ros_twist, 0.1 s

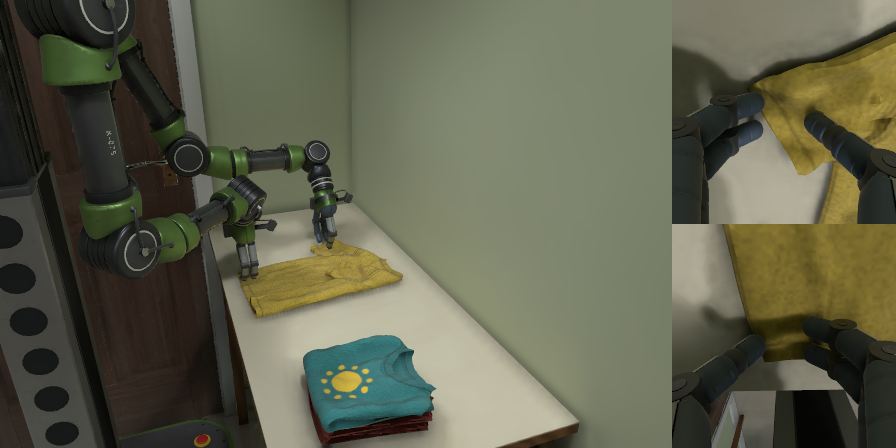R 324 80 22, 0 0 -100, 6 -100 0, 28, tips 0 -23 146, 12 22 147, -12 22 147. L 567 177 22, 0 1 -100, 6 -100 -1, 30, tips 0 24 146, 12 -23 147, -12 -23 146. Base. Camera 168 -1101 649, 29 87 -40, 94 -33 -2

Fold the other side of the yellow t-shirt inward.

right_twist: {linear: {x: -0.002, y: 0.002, z: -0.014}, angular: {x: 0.00, y: 0.00, z: 0.00}}
right_gripper: {position: 0.028}
right_thumb: {thumb_x: 0.000, thumb_y: 0.000, thumb_z: 0.000}
right_index: {index_x: 0.000, index_y: 0.000, index_z: 0.000}
right_middle: {middle_x: 0.000, middle_y: 0.000, middle_z: 0.000}
left_twist: {linear: {x: 0.000, y: 0.004, z: -0.012}, angular: {x: 0.00, y: 0.00, z: 0.00}}
left_gripper: {position: 0.030}
left_thumb: {thumb_x: 0.000, thumb_y: 0.000, thumb_z: 0.000}
left_index: {index_x: 0.000, index_y: 0.000, index_z: 0.000}
left_middle: {middle_x: 0.000, middle_y: 0.000, middle_z: 0.000}
cmd_vel: {linear: {x: 0.000, y: 0.000}, angular: {z: 0.00}}
